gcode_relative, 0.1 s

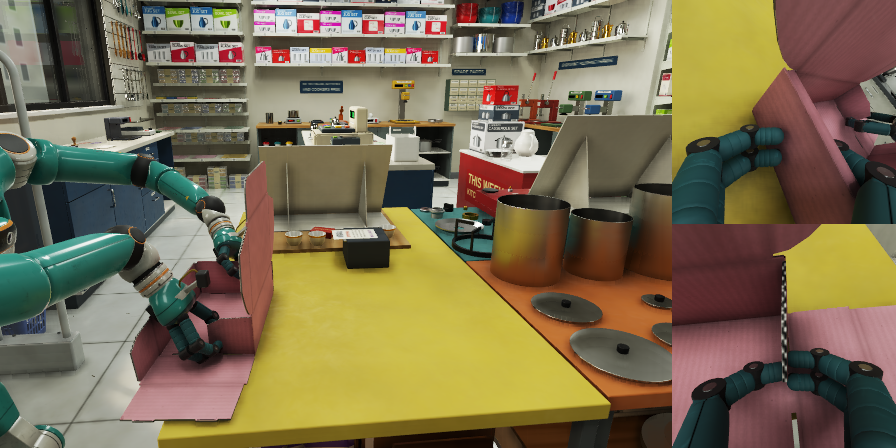R 574 -129 829, 60 -7 -80, -13 -99 -1, 0, tips 0 -6 127, 12 10 129, -12 10 126. L 605 105 852, 44 -73 -52, -51 -68 52, 19, tips 0 27 129, 12 -8 127, -12 -9 127. Base. Camera 713 -809 1254, 9 95 -29, 100 -10 0

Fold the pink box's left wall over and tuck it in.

T1 G91 G1 X0.0 Y0.0 Z0.0 A0.0 B0.0 C0.0 S0.2
T2 G91 G1 X0.1 Y0.0 Z-1.9 A0.0 B0.0 C0.0 S16.2
